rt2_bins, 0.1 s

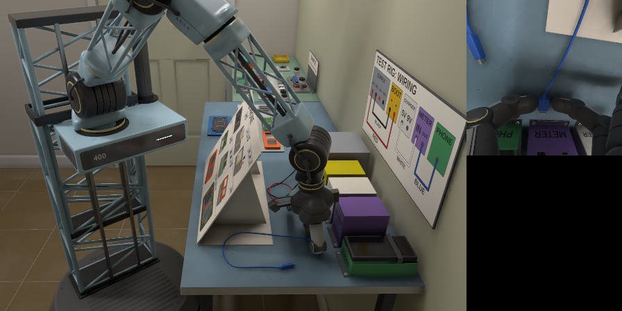R 680 285 9, 1 16 -99, -85 53 8, 21, tips 0 -23 158, 30 122 159, 0 21 161, -30 124 157. Base. Camera 1170 -339 683, -70 53 -49, 60 80 1

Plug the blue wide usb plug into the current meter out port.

0 128 128 128 128 128 128 220 128 128 128 128 128 128 128 128 128 128 128 128 128 128 128
